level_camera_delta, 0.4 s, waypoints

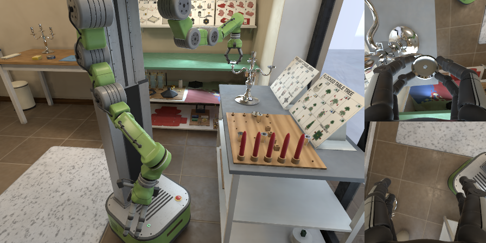R -180 667 512, -38 92 -13, -14 8 99, 126, tips 18 -74 147, 18 74 147, -18 74 147, -18 -74 147. L 345 379 1499, 2 100 0, -97 2 24, 39, tips 18 28 147, 18 -27 146, -18 -27 146, -18 27 146. Base. Camera 1379, 0 49 87, 100 1 0

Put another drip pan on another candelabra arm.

R500500500t500500500i500500500m500500500r500500500 L500509500500500500485t500494499i500509498m500509498r500492498 B500500500
